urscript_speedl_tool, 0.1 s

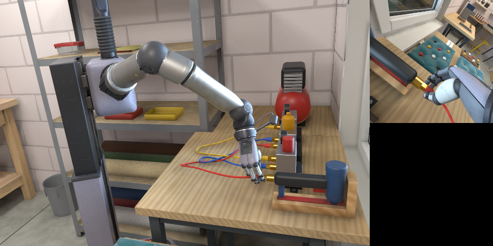R 179 465 812, 34 93 13, -31 24 -92, 10, tips 7 28 104, 20 51 105, 4 51 104, -9 36 47. Base. Camera 558, -3 33 95, 100 10 0

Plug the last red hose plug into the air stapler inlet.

speedl(in_tool([-0.049, 0.001, -0.017, -0.03, -0.01, -0.01]), a=5)
rq_move(255)
set_thumb([0.000, 0.000, 0.000])
set_index([0.000, 0.000, 0.000])
set_middle([0.000, 0.000, 0.000])
set_ring([0.000, 0.000, 0.000])
set_base([0.000, 0.000, 0.00])
